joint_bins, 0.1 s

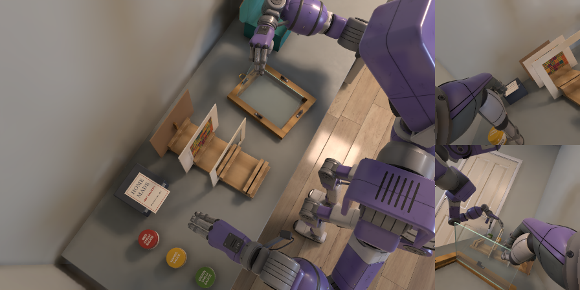R joints 85 34 -40 68 132 -88 -67, 523 -90 948, -27 66 -70, 0 73 68, 0, tips 16 40 124, 22 54 125, 7 50 125, -9 34 65. L joints 14 35 55 137 62 -77 -2, 398 413 954, 42 0 -91, -91 0 -42, 96, tips 15 12 123, 21 -106 124, 4 -106 125, -13 -107 122. Torso joints 351. Base. Camera 336 469 1806, 19 -29 -94, -86 -51 -2

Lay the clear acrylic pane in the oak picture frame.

128 128 128 128 128 128 128 0 126 111 134 129 135 131 129 135 132 128 128 128 128 128 128 128 128 128 128 255 128 128 128 128 128 128 128 128 128 128 128 128 128 128 128 128
